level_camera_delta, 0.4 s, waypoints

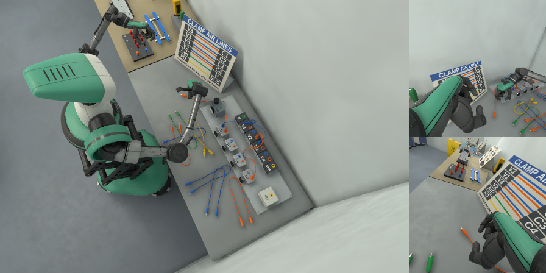R -87 1317 785, -22 97 -3, -10 1 100, 13, tips 17 28 106, 17 67 108, 6 43 74, -10 40 66, -22 39 60. L -289 1101 955, 38 71 -60, -92 21 -34, 13, tips 17 -27 107, 18 -66 108, 6 -43 75, -10 -40 66, -22 -39 60. Base. Camera 1425, 0 93 37, 100 0 0

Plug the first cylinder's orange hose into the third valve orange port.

R468578539499516534500t500500500i500500500m500500500r500500500l500500500 L500500500500500500499t500500500i500500500m499500500r500501499l500500499 B500500500
